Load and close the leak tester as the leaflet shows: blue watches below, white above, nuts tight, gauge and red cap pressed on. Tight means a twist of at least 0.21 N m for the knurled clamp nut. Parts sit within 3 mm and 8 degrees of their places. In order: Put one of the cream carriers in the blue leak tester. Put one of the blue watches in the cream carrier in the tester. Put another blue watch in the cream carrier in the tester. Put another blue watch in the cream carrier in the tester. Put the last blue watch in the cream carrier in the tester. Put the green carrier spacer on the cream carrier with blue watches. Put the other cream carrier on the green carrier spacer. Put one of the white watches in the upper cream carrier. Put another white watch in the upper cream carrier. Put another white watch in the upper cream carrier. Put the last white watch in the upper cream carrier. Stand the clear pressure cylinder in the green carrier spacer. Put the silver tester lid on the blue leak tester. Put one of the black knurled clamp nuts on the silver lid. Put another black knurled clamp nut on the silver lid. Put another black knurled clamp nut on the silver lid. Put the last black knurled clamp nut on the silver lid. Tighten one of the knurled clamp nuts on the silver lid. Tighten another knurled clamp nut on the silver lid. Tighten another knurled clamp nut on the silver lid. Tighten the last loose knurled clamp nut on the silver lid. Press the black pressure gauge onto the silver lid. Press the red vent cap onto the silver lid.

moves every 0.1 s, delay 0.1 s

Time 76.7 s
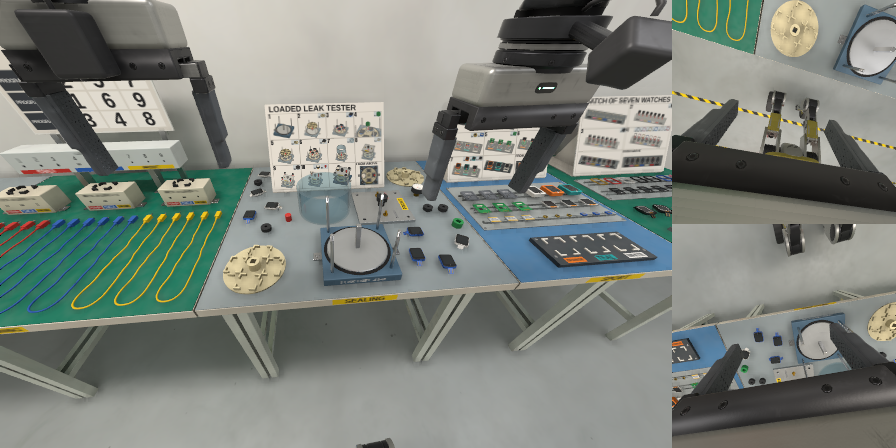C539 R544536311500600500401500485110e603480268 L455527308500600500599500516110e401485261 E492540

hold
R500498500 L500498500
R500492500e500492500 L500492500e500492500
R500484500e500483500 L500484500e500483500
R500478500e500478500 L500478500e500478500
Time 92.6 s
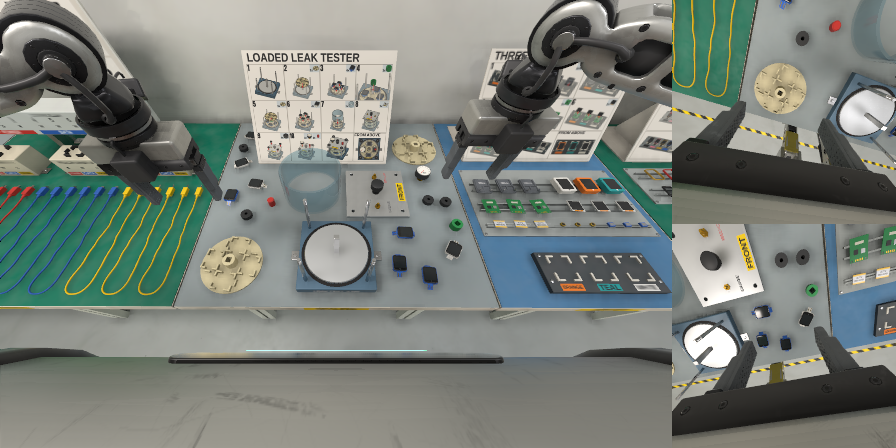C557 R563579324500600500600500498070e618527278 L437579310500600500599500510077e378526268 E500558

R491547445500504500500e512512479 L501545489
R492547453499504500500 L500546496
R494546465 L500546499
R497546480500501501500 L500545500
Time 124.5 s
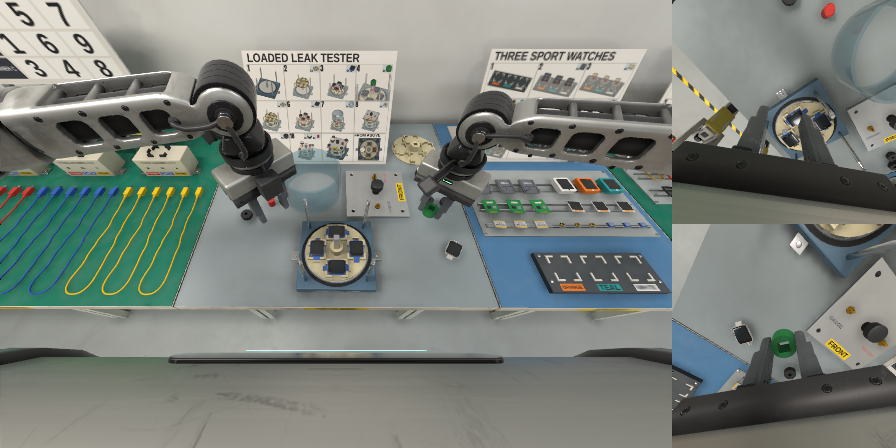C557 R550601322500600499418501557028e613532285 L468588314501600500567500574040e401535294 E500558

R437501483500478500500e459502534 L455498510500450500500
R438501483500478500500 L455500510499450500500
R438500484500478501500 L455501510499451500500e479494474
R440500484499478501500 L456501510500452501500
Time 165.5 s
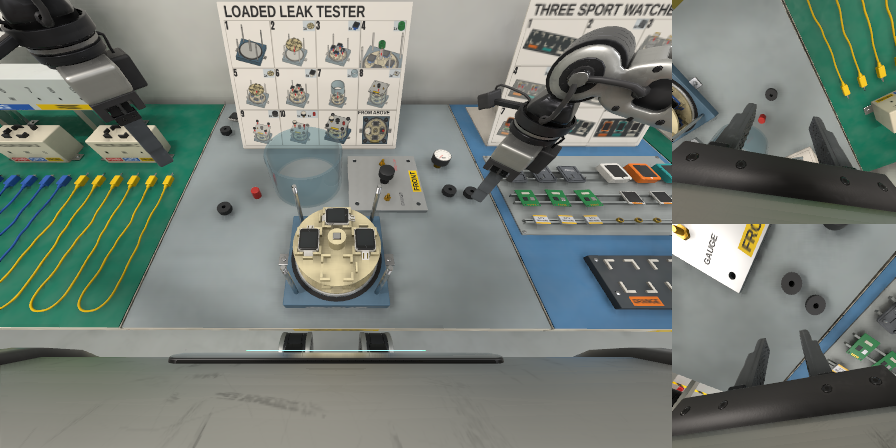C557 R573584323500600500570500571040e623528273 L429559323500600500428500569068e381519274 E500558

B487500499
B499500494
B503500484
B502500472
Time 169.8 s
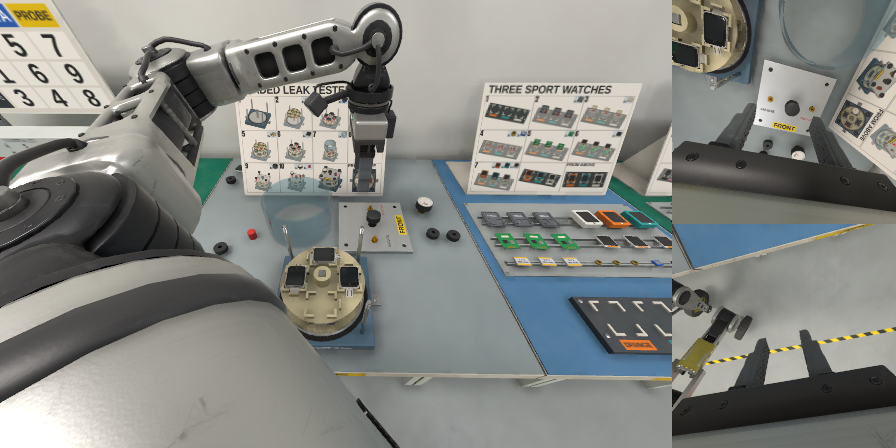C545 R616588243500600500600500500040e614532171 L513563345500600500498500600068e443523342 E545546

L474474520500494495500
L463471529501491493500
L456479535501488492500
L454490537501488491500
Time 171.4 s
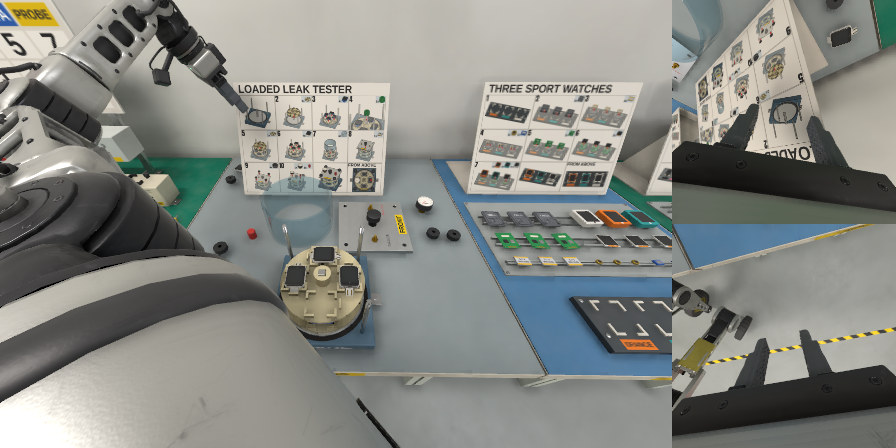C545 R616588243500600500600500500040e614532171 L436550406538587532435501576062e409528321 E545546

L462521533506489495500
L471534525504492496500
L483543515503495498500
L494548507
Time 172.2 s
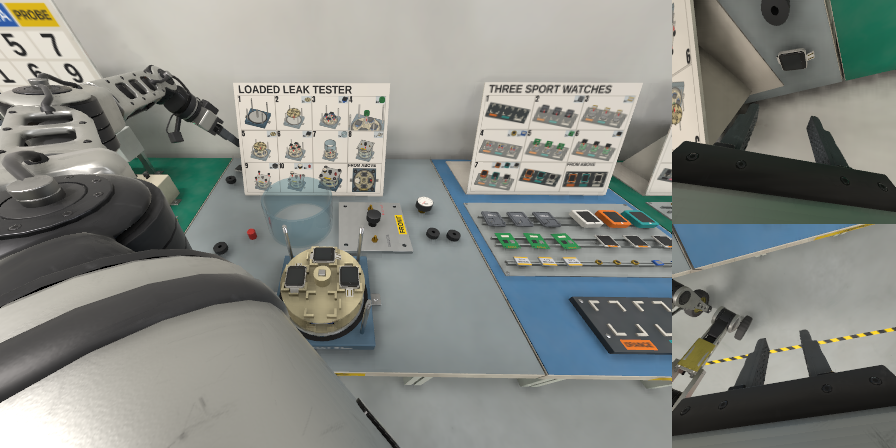C545 R616588243500600500600500500040e614532171 L419583420538581545424500565062e412529325 E545546

L501535500
L500522500
L500510499
L500503499
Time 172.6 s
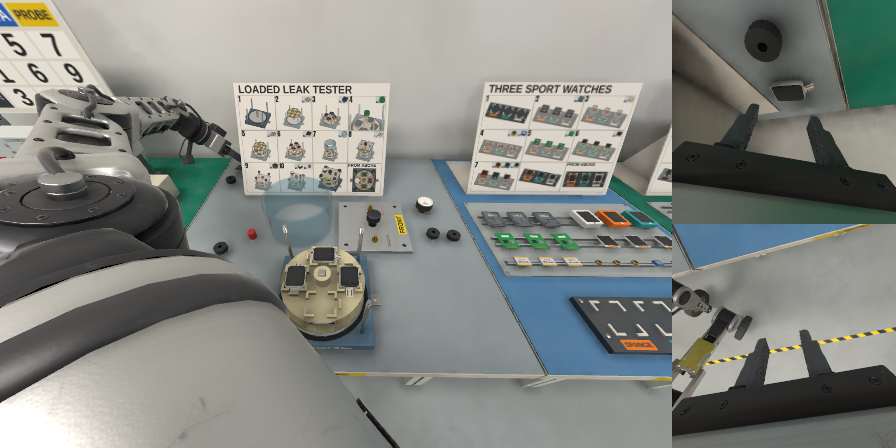C545 R616588243500600500600500500040e614532171 L419596420538581545424500565062e415532328 E545546

hold
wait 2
L501507502
L502515504
L502519503
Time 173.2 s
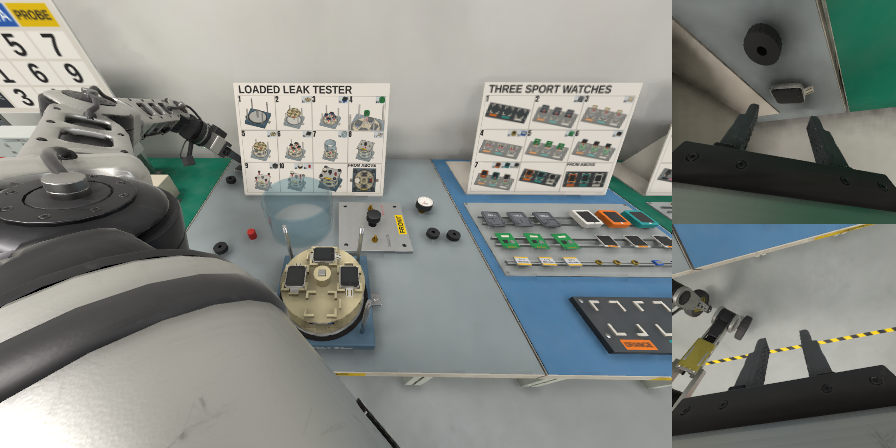C545 R616588243500600500600500500040e614532171 L420597420538581545424500565062e416533329 E545546

L500517501
L499511499
L500505500500499500460
L501501500500500500460
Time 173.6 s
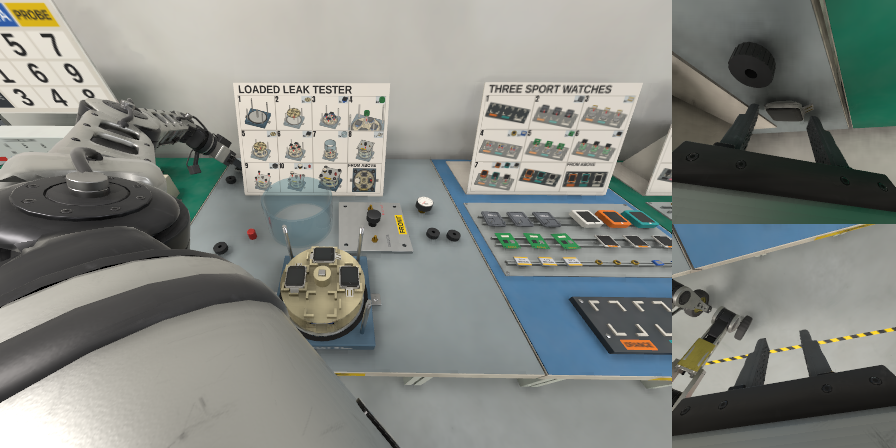C545 R616588243500600500600500500040e614532171 L420604420538581545424500565062e420536331 E545546

L501500500500500500460
L500500500500500500490
L500500500500500500490
L500500500500500500490
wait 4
L500492500
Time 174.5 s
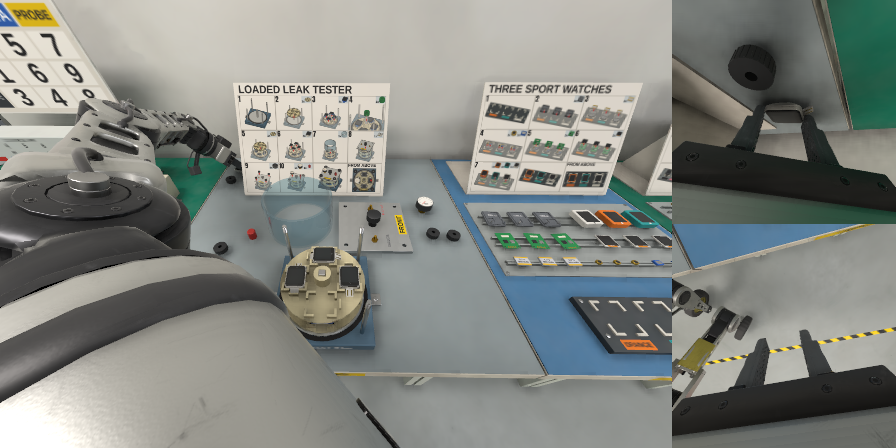C545 R616588243500600500600500500040e614532171 L420604420538581545424500565047e420536331 E545546

L500481500
L500465500
L500452500
L499445500
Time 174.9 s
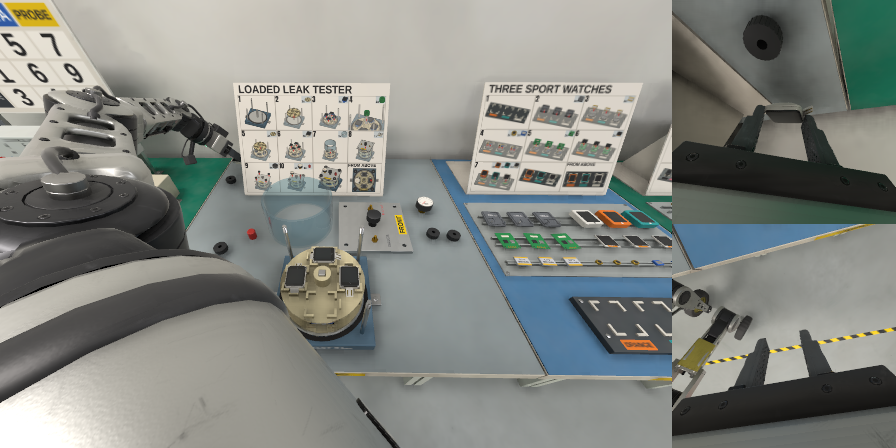C545 R616588243500600500600500500040e614532171 L420593421538581545424500565047e416532328 E545546

L500444500
L500444500500501500500
L500445497500503500500
L499451485500511501500
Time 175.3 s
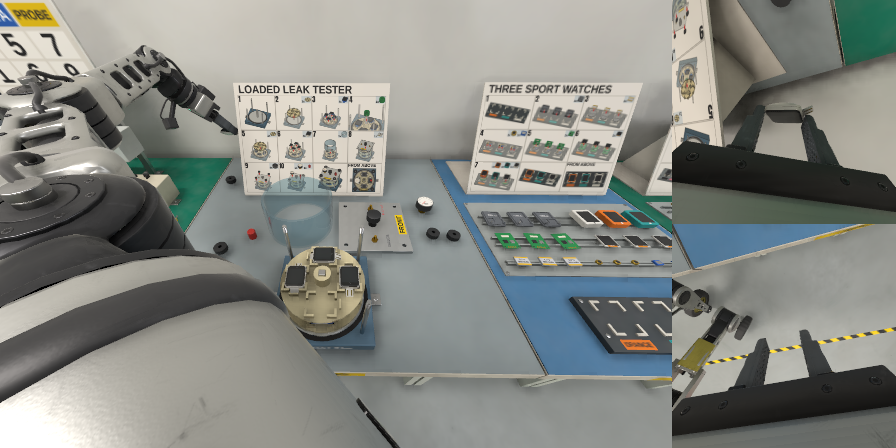C545 R616588243500600500600500500040e614532171 L420568420539581545425500566047e412529325 E545546

L498462471500521501500
L493490452500534500500
L491519437499545500500
Re499500500 L499539433499550500500e484508482
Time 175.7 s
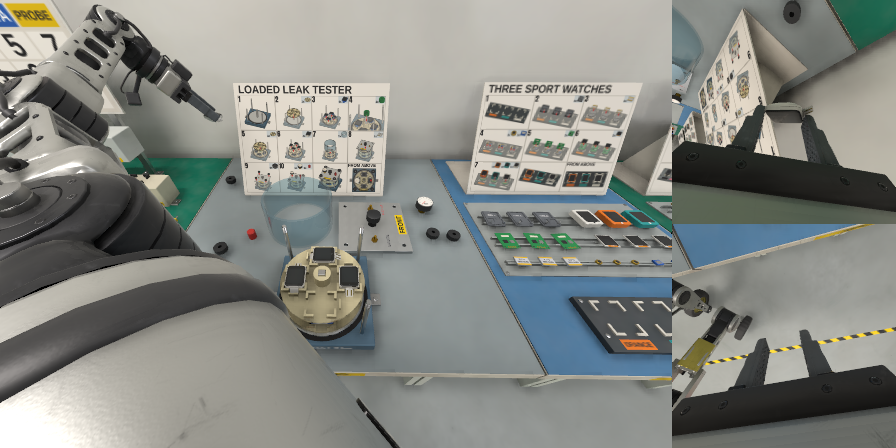C545 R616588243500600500600500500040e614532171 L418558404552581527455499589047e410527323 E545546

Re499500500 L514547437499551499500e487509484
Re499500500 L532551444499551499500e493506491
L544551451499550500500e500501499
L542551459499542500500e506500506
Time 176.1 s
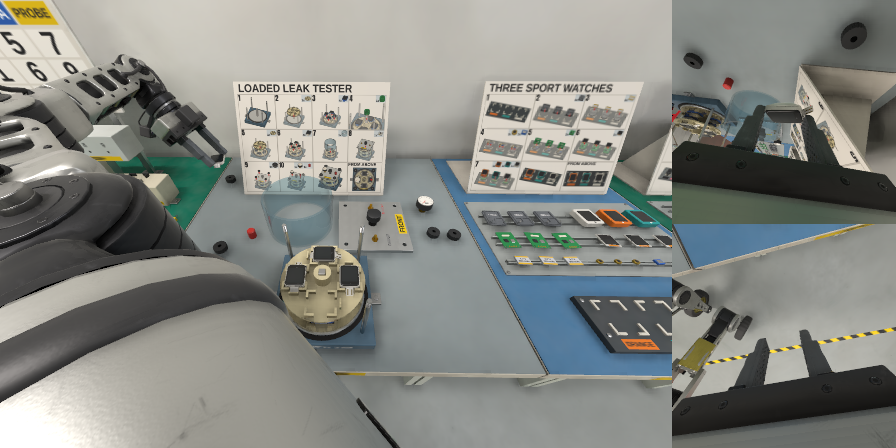C545 R616587243500600500600500500040e614531171 L427577379556581484528500596047e404530316 E545546

L532549468499533499500e509501509
L517539480500520499500
L506526491500509500500
L501513497
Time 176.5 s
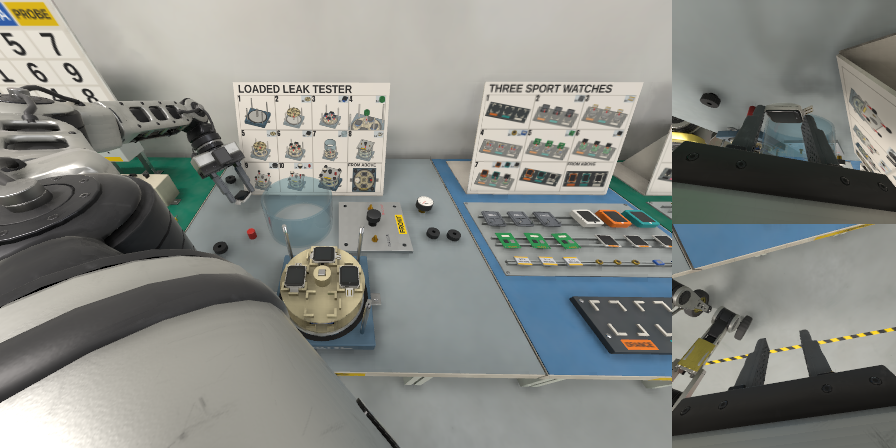C545 R616588243500600500600500500040e614531171 L438596367545581462564500577047e407530319 E545546

hold
hold
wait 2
L500502499
L499505499500499499500
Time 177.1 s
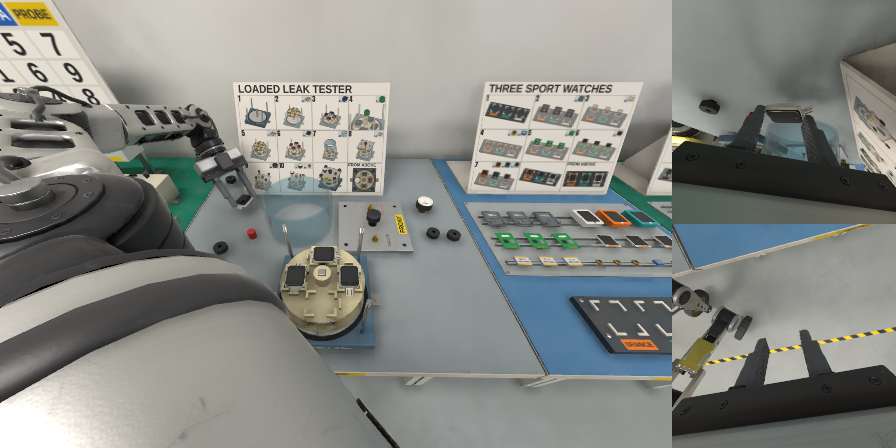C545 R616588243500600500600500500040e614531171 L439598367544581462565500576047e408530320 E545546

L499509499
L499511500
L500511500
L500510500
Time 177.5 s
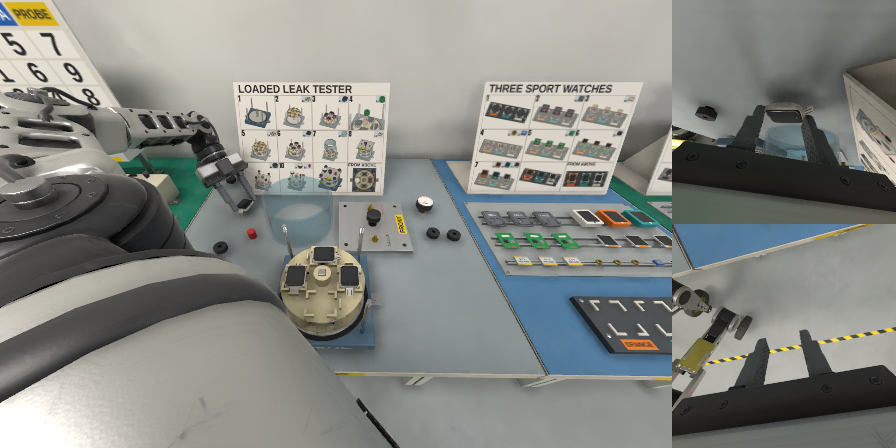C545 R616588243500600500600500500040e614531171 L438602367545581462564500576047e408531321 E545546

L500507500
L500504500
hold
hold
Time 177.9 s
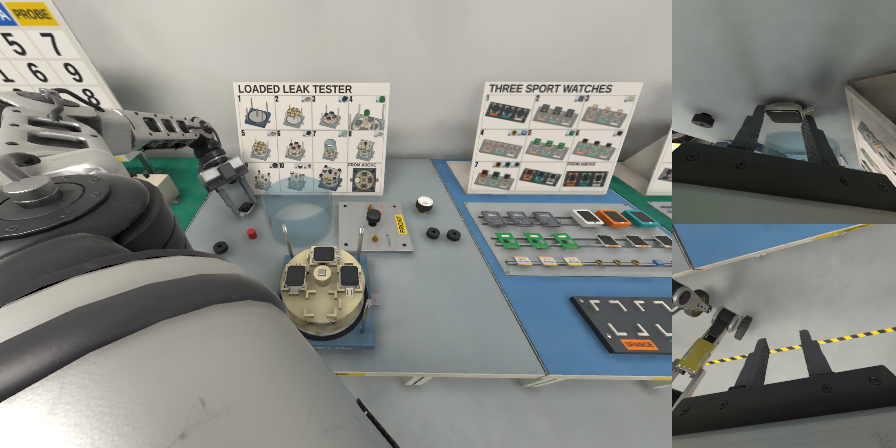C545 R616588243500600500600500500040e614531171 L438604367545581462564500576047e409531322 E545546

L500500500500500500510
L500500500500500500507
hold
hold
hold
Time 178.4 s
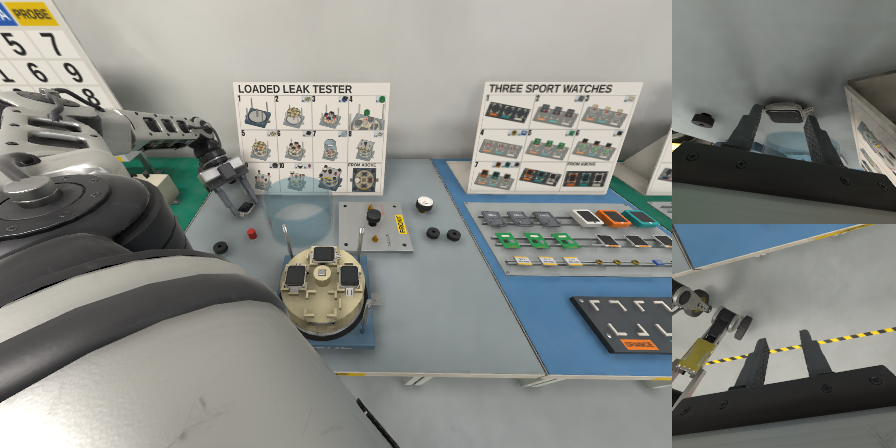C545 R616588243500600500600500500040e614531171 L438604367545581462564500576054e409531322 E545546

hold
R500498500 L500498500
R500493500e500494500 L500493500e500493500
R500485500e500486500 L500486500e500486500
R500479500e500482500 L500479500e499482499
R500479500e500482500 L500478500e499482499
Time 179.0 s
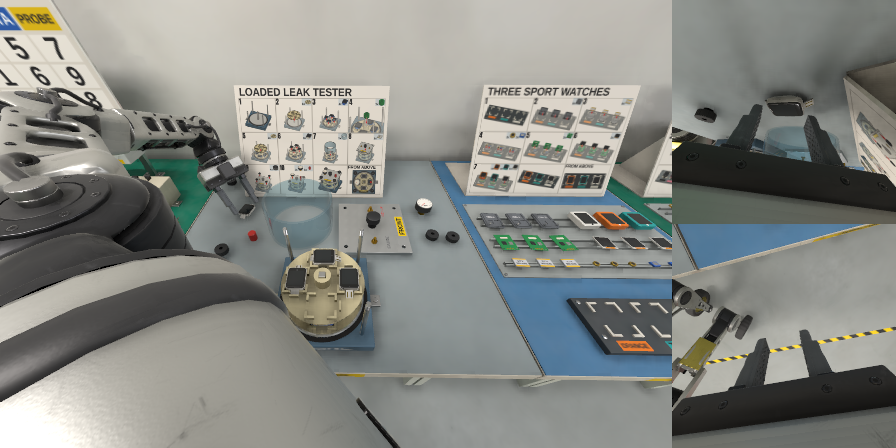C545 R616587243500600500600500500040e614531171 L438604367545581462564500577054e409531322 E545546

R500481500e500482500 L500480500e500482500
R500482500e500481500 L500482500e500482500
R500481500e500481500 L500482500e500482500
R500482500e500482500 L500483500e500482500
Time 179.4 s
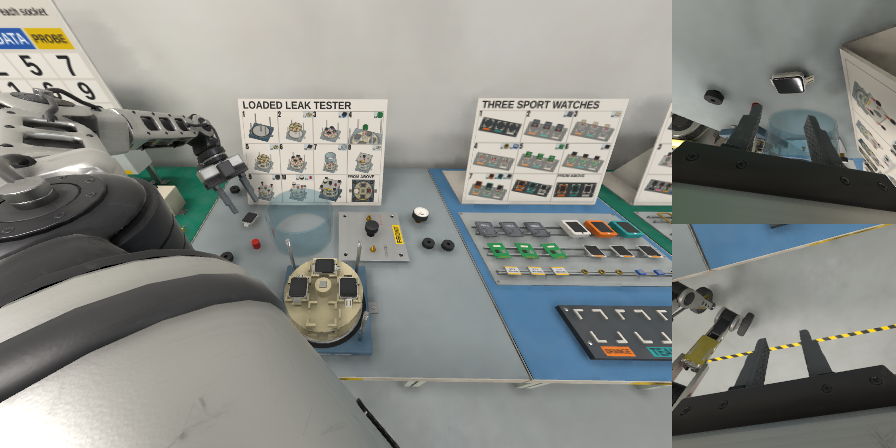C545 R616586243500600500600500500040e614531171 L438603367545581462564500576054e409531321 E545546

R500483500e500483500 L500483500e500482500
R500483500e500483500 L500483500e500483500
R500484500e500483500 L500483500e500483500
R500483500e500483500 L500483500e500483500
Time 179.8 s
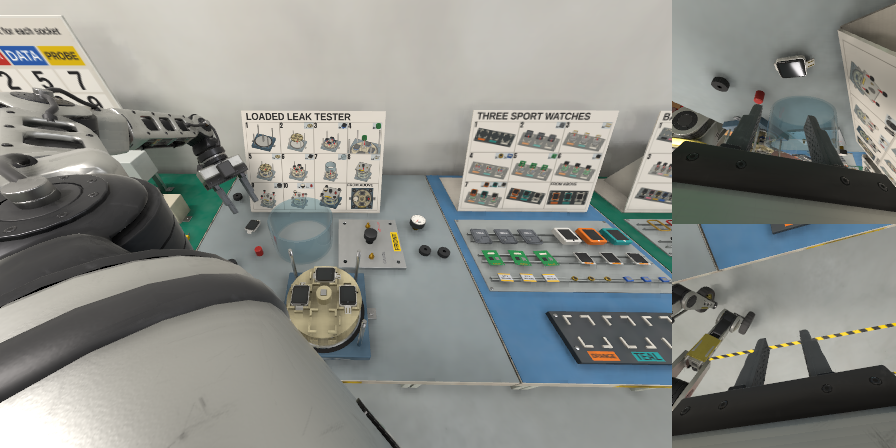C545 R616586243500600500600500500040e614531171 L438603367545581462564500577054e409531321 E545546

R500483500e500483500 L500483500e500483500
R500487500e500484500 L500487500e502483502
R500494500e500489500 L500494500e503487503
hold
